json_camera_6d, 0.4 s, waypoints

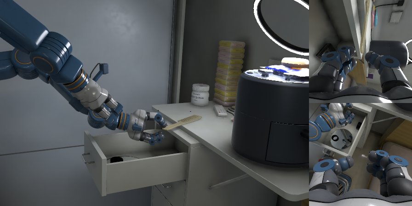R -129 27 812, 44 62 65, 70 21 -68, 26, tips 0 -25 108, 15 24 109, -15 24 110. L 18 94 1081, 96 23 18, 27 -94 -21, 18, tips 0 21 116, 15 -19 117, -15 -20 118. Camera 516, 5 -97 -25
{"right": {"position": [-0.129, 0.027, 0.812], "rotation": [0.563, -0.754, 0.339, 0.698, 0.214, -0.683], "gripper": 0.026, "thumb": [0.000, -0.025, 0.108], "index": [0.015, 0.024, 0.109], "middle": [-0.015, 0.024, 0.110]}, "left": {"position": [0.018, 0.094, 1.081], "rotation": [-0.125, -0.252, 0.960, 0.268, -0.940, -0.212], "gripper": 0.018, "thumb": [0.000, 0.021, 0.116], "index": [0.015, -0.019, 0.117], "middle": [-0.015, -0.020, 0.118]}}

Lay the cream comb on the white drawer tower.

{"right": {"position": [-0.129, 0.027, 0.812], "rotation": [0.563, -0.754, 0.339, 0.698, 0.214, -0.683], "gripper": 0.026, "thumb": [0.000, -0.025, 0.108], "index": [0.015, 0.024, 0.109], "middle": [-0.015, 0.024, 0.110]}, "left": {"position": [0.006, 0.087, 1.069], "rotation": [-0.311, -0.252, 0.917, 0.299, -0.941, -0.157], "gripper": 0.018, "thumb": [0.000, 0.021, 0.115], "index": [0.015, -0.019, 0.117], "middle": [-0.015, -0.020, 0.117]}}
